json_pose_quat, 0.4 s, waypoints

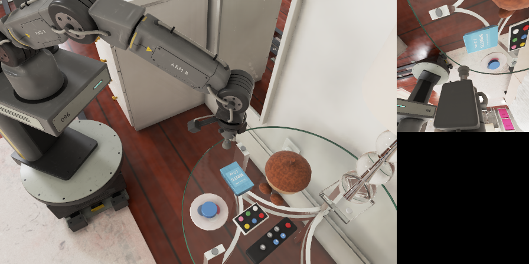R 677 25 114, -1 0 -100, 78 -63 -1, 40. Base. Camera 790 -421 741, -25 57 -78, 91 41 1
{"arm": {"position": [0.677, 0.025, 0.114], "rotation": [0.003, -0.902, -0.431, 0.005], "gripper": 0.040}, "base": [0.000, 0.000, 0.000]}

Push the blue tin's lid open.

{"arm": {"position": [0.694, 0.013, 0.086], "rotation": [-0.001, -0.888, -0.460, 0.001]}}
